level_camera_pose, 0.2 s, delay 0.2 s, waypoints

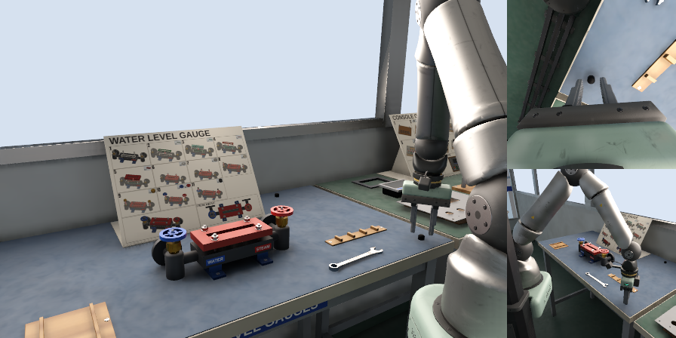R 440 382 888, 0 100 0, -91 0 42, 32. Camera 1262, 0 24 97, 100 0 0
R610596472500600500409500542032

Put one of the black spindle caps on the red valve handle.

R610599472500600500409500542032
